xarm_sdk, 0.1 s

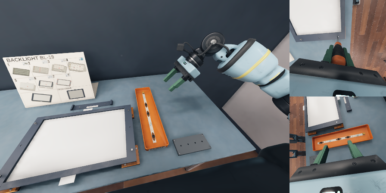R 521 -190 214, 1 65 -76, 100 0 1, 62. L 315 485 196, 1 0 -100, -96 29 -1, 29. Base. Head -10 45. Camera 183 -14 490, 70 -13 -70, -18 -98 0
right.set_servo_cartesian([521.3, -189.8, 213.6, 179.5, -40.2, 90.3])
right.set_gripper_position(476)
left.set_servo_cartesian([315.0, 484.7, 195.8, -179.4, -0.1, -107.0])
left.set_gripper_position(224)
base.move(0.0, 0.0, 0.0)
head.move(-10.2, 44.7)

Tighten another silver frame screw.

right.set_servo_cartesian([521.3, -189.8, 213.8, 179.5, -40.3, 90.4])
left.set_servo_cartesian([314.9, 484.6, 195.8, -179.4, -0.1, -106.9])
left.set_gripper_position(3)
base.move(-0.1, 0.1, 0.0)
